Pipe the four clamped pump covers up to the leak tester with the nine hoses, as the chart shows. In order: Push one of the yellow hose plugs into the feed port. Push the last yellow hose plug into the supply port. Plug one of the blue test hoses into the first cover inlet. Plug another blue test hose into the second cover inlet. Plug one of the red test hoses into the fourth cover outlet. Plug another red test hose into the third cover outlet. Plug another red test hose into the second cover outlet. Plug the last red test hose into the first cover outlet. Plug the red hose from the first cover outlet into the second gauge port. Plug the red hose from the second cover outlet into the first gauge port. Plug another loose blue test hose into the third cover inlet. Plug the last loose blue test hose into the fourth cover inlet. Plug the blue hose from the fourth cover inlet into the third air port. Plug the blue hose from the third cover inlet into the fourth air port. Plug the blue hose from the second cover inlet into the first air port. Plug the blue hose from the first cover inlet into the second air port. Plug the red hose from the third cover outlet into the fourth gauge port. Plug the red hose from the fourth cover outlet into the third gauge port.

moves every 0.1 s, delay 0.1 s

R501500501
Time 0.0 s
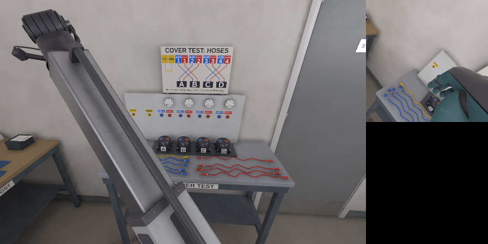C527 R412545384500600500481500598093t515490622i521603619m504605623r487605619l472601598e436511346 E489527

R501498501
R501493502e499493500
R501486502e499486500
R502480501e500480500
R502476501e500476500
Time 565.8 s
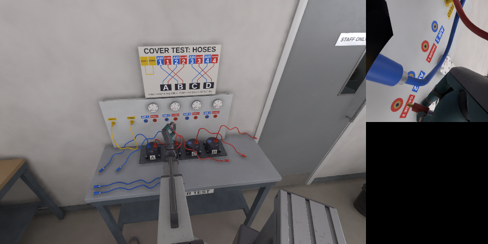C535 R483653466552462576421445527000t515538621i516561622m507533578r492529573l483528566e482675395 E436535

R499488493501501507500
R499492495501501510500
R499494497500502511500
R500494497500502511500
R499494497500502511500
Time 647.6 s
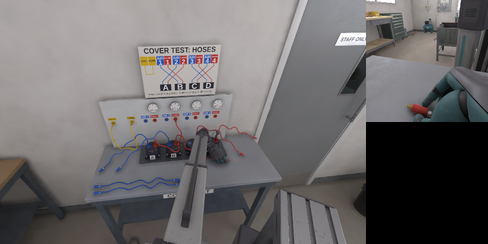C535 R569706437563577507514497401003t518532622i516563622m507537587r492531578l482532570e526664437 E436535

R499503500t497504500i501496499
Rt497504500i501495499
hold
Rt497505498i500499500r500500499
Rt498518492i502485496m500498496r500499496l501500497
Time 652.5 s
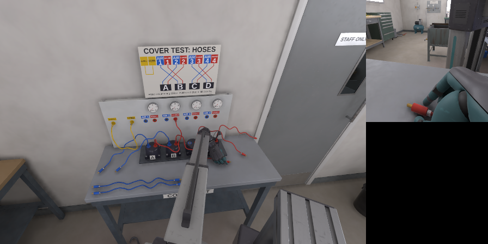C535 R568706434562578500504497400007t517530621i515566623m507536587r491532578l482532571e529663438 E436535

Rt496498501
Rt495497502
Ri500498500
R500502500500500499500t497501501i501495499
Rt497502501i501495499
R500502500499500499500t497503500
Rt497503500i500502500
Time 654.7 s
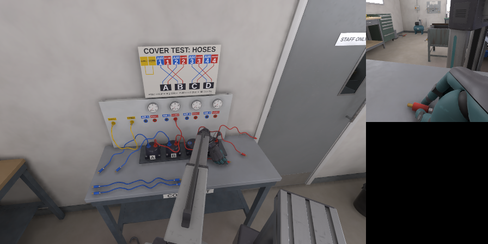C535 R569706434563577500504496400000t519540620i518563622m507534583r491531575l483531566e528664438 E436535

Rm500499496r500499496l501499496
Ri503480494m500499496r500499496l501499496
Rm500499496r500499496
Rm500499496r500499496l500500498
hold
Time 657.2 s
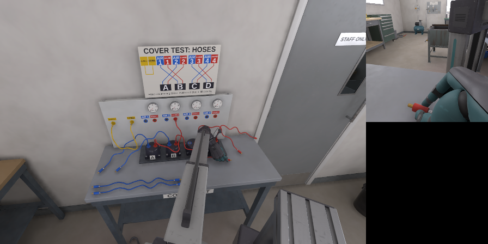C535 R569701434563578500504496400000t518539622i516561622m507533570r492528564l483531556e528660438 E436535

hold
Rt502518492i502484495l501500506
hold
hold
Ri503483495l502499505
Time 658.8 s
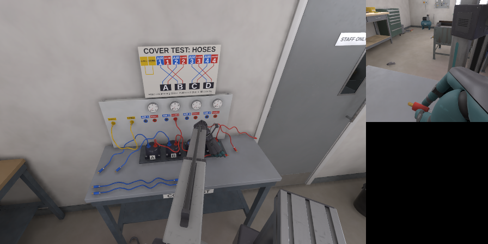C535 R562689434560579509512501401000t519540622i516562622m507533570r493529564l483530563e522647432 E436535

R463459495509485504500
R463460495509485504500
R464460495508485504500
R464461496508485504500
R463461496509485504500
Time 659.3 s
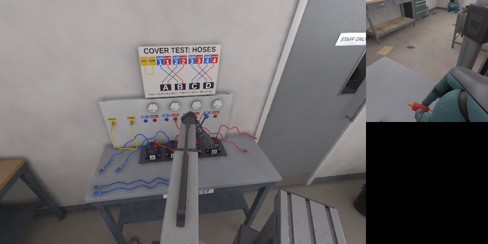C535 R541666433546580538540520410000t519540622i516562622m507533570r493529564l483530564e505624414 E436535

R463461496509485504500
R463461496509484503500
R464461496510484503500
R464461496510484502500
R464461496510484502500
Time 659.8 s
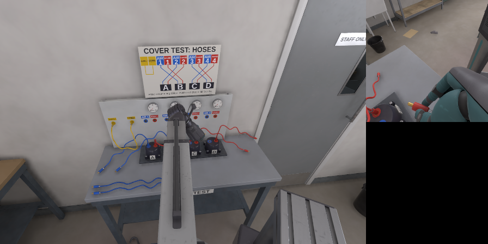C535 R522645431526574562561537430000t519540622i516562622m507533570r493529564l483530564e491605396 E436535

R463461497509484502500
R464462497509484502500
R464462497510484501500
R464463498510484501500
R462469501508483501500
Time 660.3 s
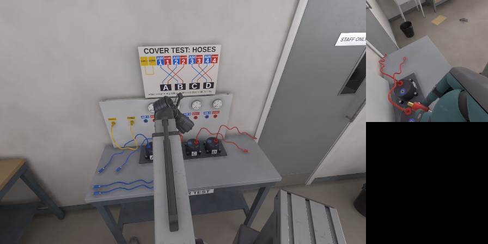C535 R502624430504562578576548457000t519540622i516562622m507533570r493529564l483530564e481590380 E436535

R459479505506483500500
R458499513502483499500
R460518520498484498500
R461528523496485498500
R461530523496486498500
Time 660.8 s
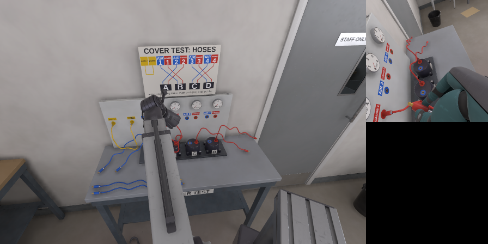C535 R483620435483559579585549481000t519540622i516562622m507533570r493529564l483530564e471588376 E436535

R461531523496486498500
R461531523495486498500
R463530524495487498500
R465529524496488498500
R473527523497490498500
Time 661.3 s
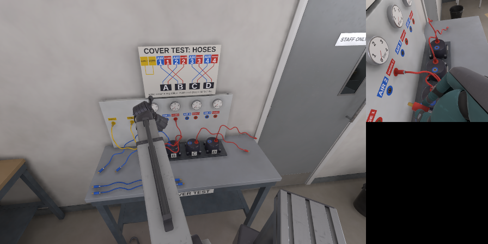C535 R461638448466566567590545501000t519540622i516562622m507533570r493529564l483530564e460598387 E436535

R482524523497493499500
R490521524498495499500
R494520524498496499500
R497518522498496499500
R498514518
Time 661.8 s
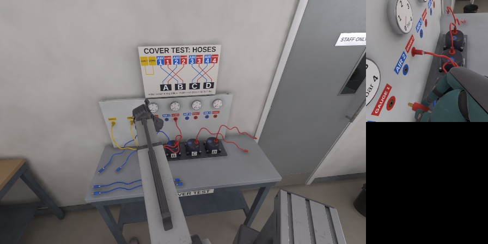C535 R453649459461569560590543509000t519540622i516562622m507533570r493529564l483530564e455607400 E436535

R499508510
R499503503500499500500
hold
hold
R498499503501499500500
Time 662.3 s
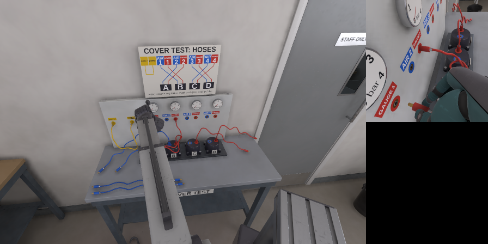C535 R453653464459570558590542511000t519540622i516562622m507533570r493529564l483530564e455610405 E436535

R497499507502497500500
R497499508502496500500
R497499508502496500500
R497499508502496500500
R497500509502497501500
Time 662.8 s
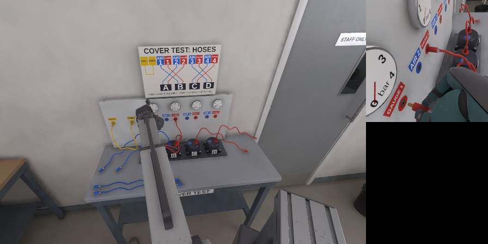C535 R452652468456569558589542518000t519540622i516562622m507533570r493529564l483530564e456610407 E436535

R498500507
R498499506
hold
hold
hold
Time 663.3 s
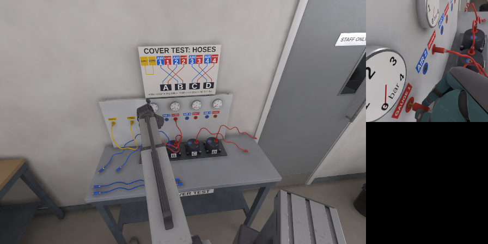C535 R452652470455568558588542520000t519540622i516562622m507533570r493529564l483530564e457611409 E436535

hold
hold
hold
hold
hold
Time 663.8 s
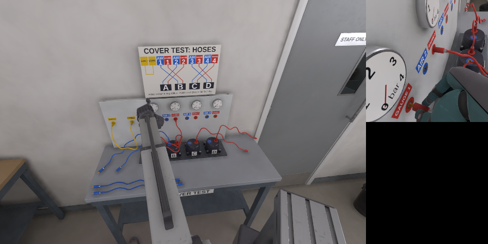C535 R452652470455567558588542520000t519540622i516562622m507533570r493529564l483530564e457611409 E436535

R498501502
R498501504
R498500505
R498500505
R498501505
R497501506
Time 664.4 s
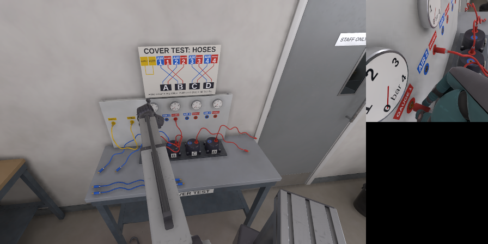C535 R452652471455568558588542520000t518540622i516562622m507533570r493529564l483530564e456610410 E436535

hold
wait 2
Rt502508497i502491498r500500499l500500501
R498501503t501500500i501500500r500500499l500500499
Rt500499500i500501500r499500500l501500500
Rr500500501l501500500
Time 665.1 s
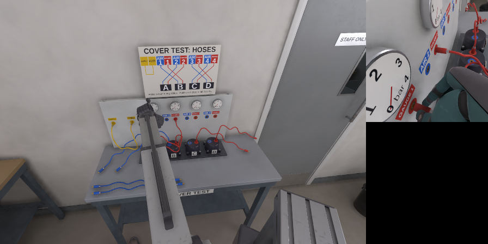C535 R451652472455568558588542520000t517540622i516563622m507533570r493529564l482529564e456610411 E436535

Rt500499500i499500500r500500501l500500501
Rt500499500i499500500
Rt500494499i499504500m500500501
Rt499490500i499507500m500502505r499501505l501501503
Ri500508500m500501510r499501506
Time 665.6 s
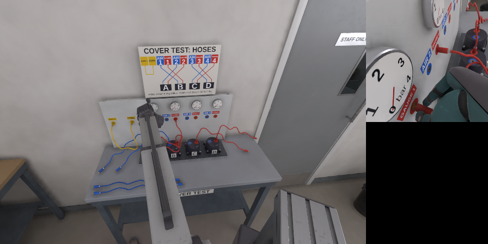C535 R451652473454567558588542520000t517537622i515565623m507533570r493529564l481529564e456611411 E436535

Rt499494500i500503500m500500510
Ri500499500m499502509r499502509l501501502
R499500499t499499500i500497500l501501502
Ri500497500m500503505r499501507l501501502
R499500499i500497500l501501502
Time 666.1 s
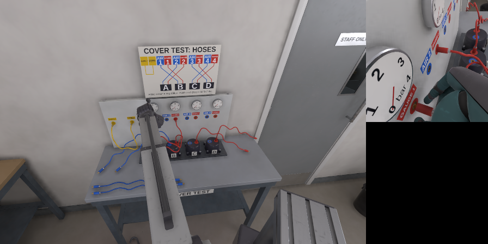C535 R451652472454567558588542520009t516528622i515570623m506535582r492531575l482530568e456611411 E436535

R500498499
R501495498m500500502l500501501
R503492497l500501501
R506488495l500501501
R507485494
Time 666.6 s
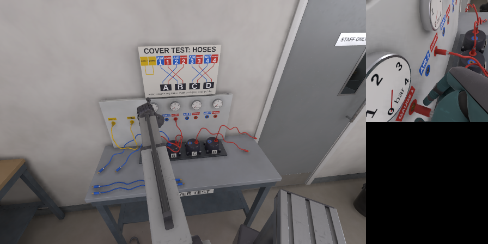C535 R452650471454567558588542520009t515528622i515567623m507536587r491531578l482532570e457609410 E436535

R507484494
R505487496
R502494498
hold
hold
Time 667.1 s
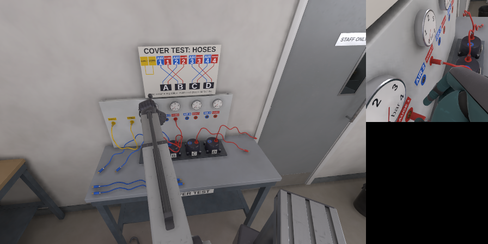C535 R456644469454567558588543520009t515528622i515567623m507536587r491531578l482532570e460604408 E436535

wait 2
Rt507499500i506500500m499498506r500500508l502498503
Rm499506512r499506513l502499505
Rm499513515r498510516l497508513
Rt502499500m499514515r498512515l496508513
Rm499516513r499514514l496509513
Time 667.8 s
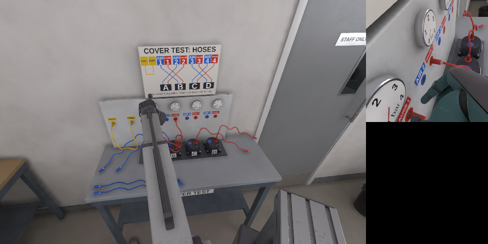C535 R456644469454567558588542520014t522527622i521567623m505544600r490538592l481534579e460604408 E436535

Rm500516511r499516512l499507509
Rm499515510r499517511l500506507
Rm500511507r499514509l500506506
Rm500507506r499510507l500504505
Rm500506505r500507505l499504505
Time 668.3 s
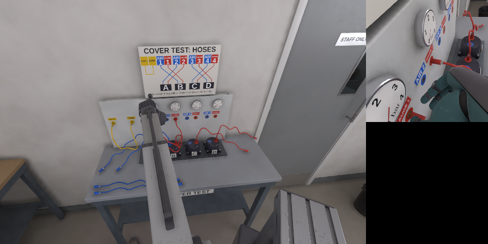C535 R456644469454567558588542520025t522527622i521567623m504565616r488560610l479545593e460604408 E436535

Rm500506505r500507505l499504504
Rm499506504r500507504l499504504
Rr500507504l500504504
R497504498504504499500r499507503l500504504
R495508495507508499500m500501501l500504503
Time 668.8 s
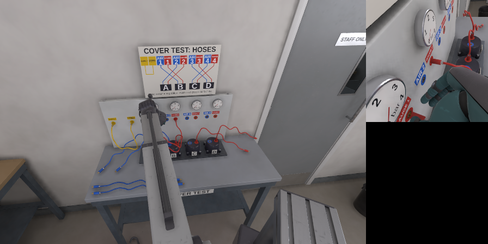C535 R456644469454567558588542520029t522526622i521567623m504573622r488570617l477550599e460604408 E436535

R493511493510510500500l499505503
R493512494512510500500r500501501l499505503
R493513493513510500500l499504503
R493513494512509501500l499504502
R493512495511507501500l499505502
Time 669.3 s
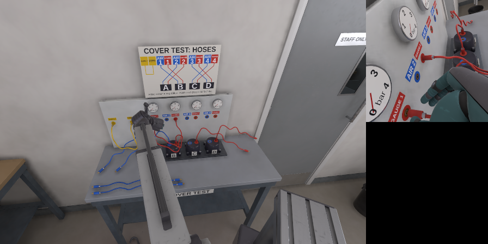C535 R453650466467553578591539512029t522526622i521567623m504574623r487574619l477558604e453615399 E436535

R494510497510505501500l498506502
R495509499508504502500
R496509500507503502500l497505502
R496509501507503502500l497505502
R495508501507502501500l496505501
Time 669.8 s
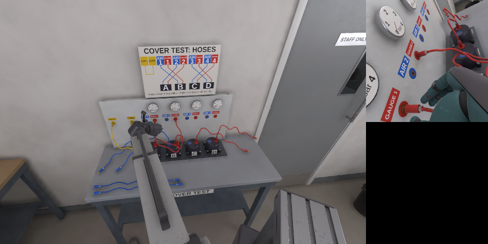C535 R451654466473539588591540511029t522526622i521567623m504574623r487574620l478564606e448625395 E436535

R496505501504501501500l496507501
Rl497507500
hold
Rl499505500
hold
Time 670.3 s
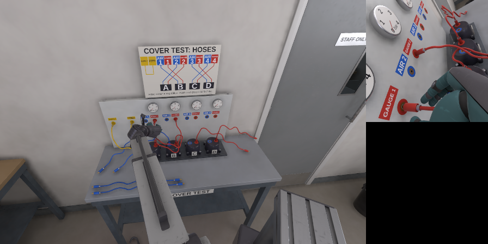C535 R451655466473534590591540511029t522526622i521567623m504574623r487574620l473573607e447629393 E436535

hold
R499501499
R498502499
hold
hold
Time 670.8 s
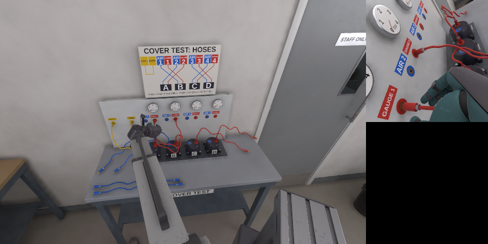C535 R451656466473535590591540511029t522526622i521567623m504574623r487574620l473576607e447629393 E436535

hold
Rt500515499i500488498
Rt500519498i500487498
Ri500487497
Ri499491498
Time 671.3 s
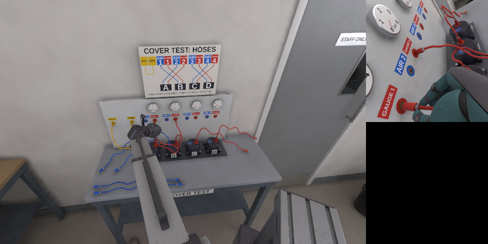C535 R450656466473535590591540511012t522539621i521558622m504574623r487574620l473576607e447629393 E436535

hold
hold
hold
Rt501505498
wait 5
R498501501
hold
hold
R498501503
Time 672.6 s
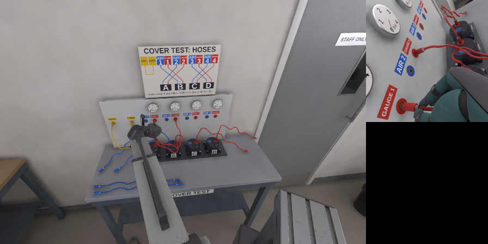C535 R450656466473535590591540511011t521539622i521558622m504574623r487574620l473576607e447629393 E436535

R498500506
R499500506
R500500506
R500500506
R500500507
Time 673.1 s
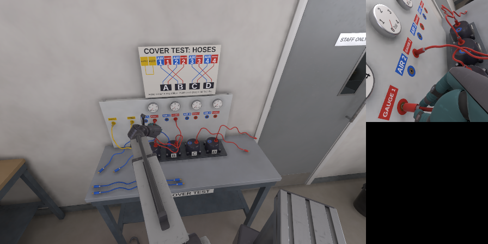C535 R451656467474535590591540511012t521539622i520557622m504574623r487574620l473576607e447629395 E436535

R500500507t502511497
Rt503516494i501493498
R499500507t503521491i501492497
Rt504525488
Rt503528484i500489496
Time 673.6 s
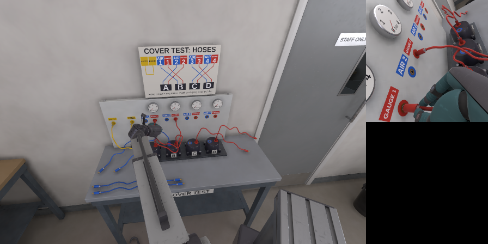C535 R451655467474535590591540511011t521540622i521558622m504574623r487574620l473576607e447629395 E436535

Rt502528484i498480492
Ri498479491
Rt500528483
R498501508
R498501508
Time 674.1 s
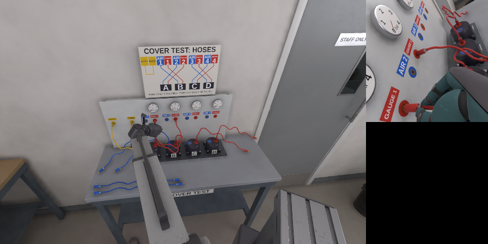C535 R451655468474534590591540511009t519542621i518559622m504574623r487574620l473576607e447629396 E436535

R498501509t504528482
R498502511
R498502511
R498502511t504529481
Rt504530480
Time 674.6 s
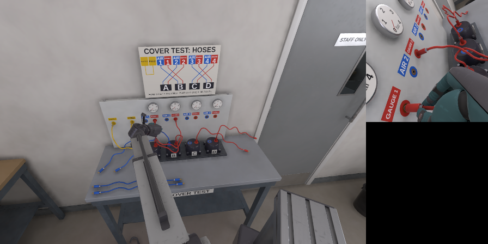C535 R451657465473535590591540512009t518543621i516559621m504574623r487574620l473576607e448631393 E436535

Rt504532479
Rt504533478
R498501511t504534477
Rt504535476
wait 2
R498501508
R499501506
R499501506t506502499
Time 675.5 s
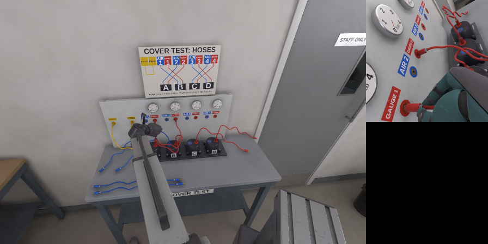C535 R451657465473535590591540512009t518544621i516560621m504574623r487574620l473576607e448631393 E436535

R499500506t509503499
R499499507t513505498
R499499509t515509496
R498500510t517514493
R498501512t516519491i503481492
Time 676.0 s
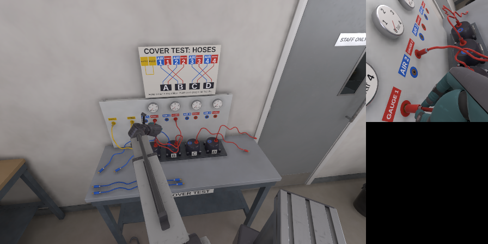C535 R451657465473535590591540512011t519539621i517556620m504574623r487574620l473576607e448630392 E436535

R498501513t515525488
R498501514t513530484
R498501513t511534480
Rt510536478
Rt508537477
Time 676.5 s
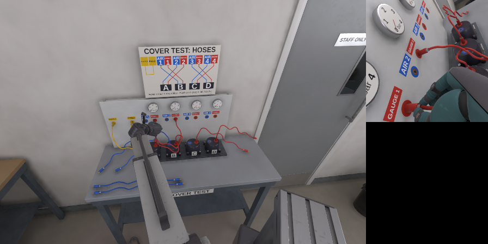C535 R451657466473535590591540512010t522541622i522558621m504574623r487574620l473576607e448631394 E436535

hold
hold
R498501513
R498502513
hold
R499502513
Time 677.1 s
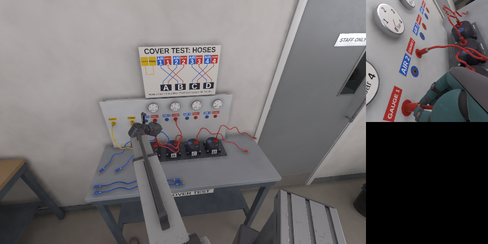C535 R451657466473535590591540512009t522542622i522559621m504574623r487574620l473576607e448631394 E436535

hold
R499502513500500500500
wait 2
Rt503481501i500509500
Rt506471500i499510500
Rt509472499i498510500
Rt506480499i498511499
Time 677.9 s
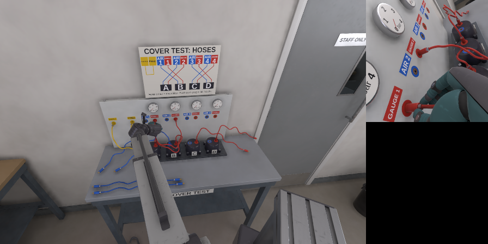C535 R451658467473534590591540512022t524532622i521563621m504574623r487574620l473576607e448631395 E436535

Rt497496500i500504501
Rt493508501i501499501
Rt492511501i501493501
Rt496510501i501496501
Rt498506500i500499501
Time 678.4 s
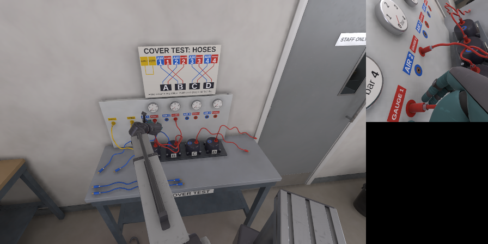C535 R451656472474534590591540511036t524520622i521569622m504574623r487574620l473576607e447629399 E436535

hold
hold
hold
R502494493
R506487486498499499500
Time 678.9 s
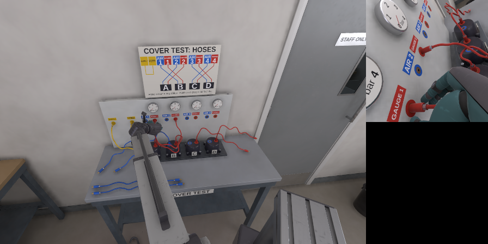C535 R451655472474535590591540511030t522526622i521568623m504574623r487574620l473576607e447629399 E436535

R510479482493498498500
R512475483488496498500
R512475485486494499500
R510478488487493499500
R506486493492495499500
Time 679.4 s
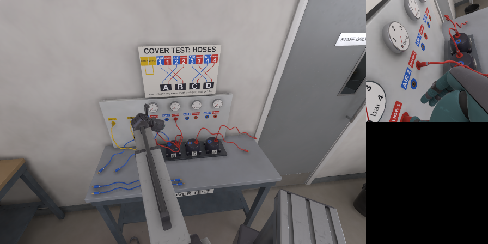C535 R457645463469550581591540511030t522526622i521568623m504574623r487574620l473576607e454615394 E436535

hold
hold
hold
R499498498502497496500t493501500i496503500m501479488r501478490l502487499
R499494495505493490500t493502500i494500500m502463464r504457458l507464486
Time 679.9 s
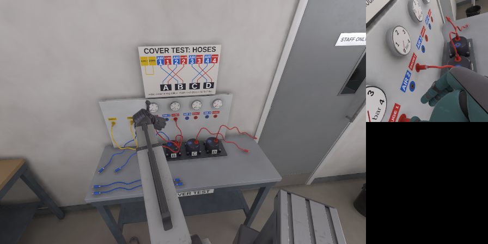C535 R458642461466554577591540512030t522526622i521568623m504573623r487574619l473576607e456610394 E436535

R499491492507489485500l509459463
R500489491509487481500i497497500
R500487490510486478500t501511497i501490498
R500487490510485477500t500501500i500499500
R499488492510485476500l501500498
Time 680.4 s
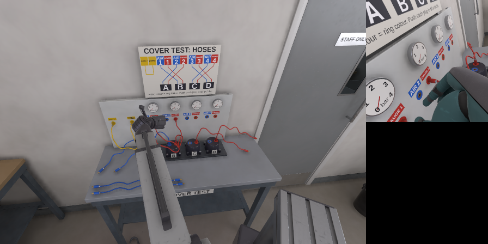C535 R458637457467553578593506536003t516532621i516563622m506537587r492531578l481533572e458613384 E436535

R499491495509486475500
R498496499508486474500l501500500
R497500504507485472500
R495503508506485470500
R494505511505485470500
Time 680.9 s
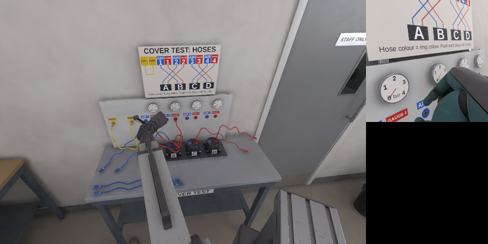C535 R458634456472558577571458557008t515529622i515567623m506537587r492531578l481532571e462619377 E436535

R495505511505486470500
R497505508505486470500
R499506503505484470500
R502507499504484473500
R501506498502489483500
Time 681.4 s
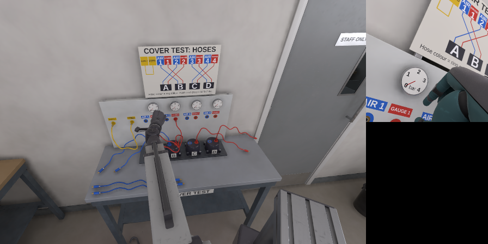C535 R457637460485563576520426565008t515529622i515567623m506537587r492531578l481532571e468625380 E436535

hold
hold
hold
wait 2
R500499501
hold
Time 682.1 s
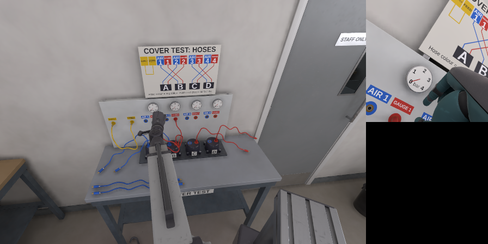C535 R458638459486564576509424565008t515529622i515567623m506537587r492531578l481532571e471627379 E436535

hold
hold
R499500501500499499500
R503502502500496498500
R509505504500490497500
R513507504499487496500
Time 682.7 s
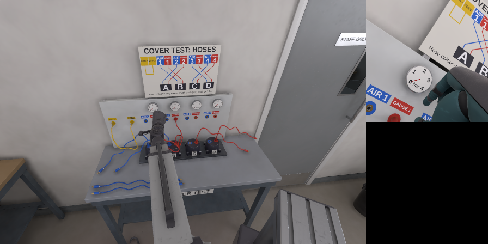C535 R458638460486564576508424565008t515529622i515567623m506537587r492531578l481532571e473627380 E436535

R512507502499488497500
R506505500499493498500
R501503499
hold
hold
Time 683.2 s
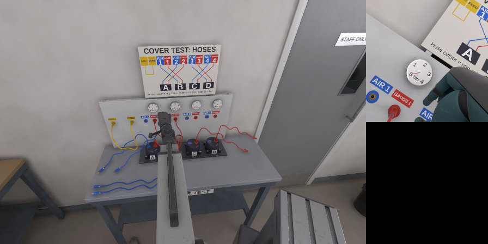C535 R463641460477565572493425566008t515529622i515567623m506537587r492531578l481532571e483628382 E436535

hold
R507499504502492489500
R514498507504485478500
R515501506505483471500
R511504503504485470500
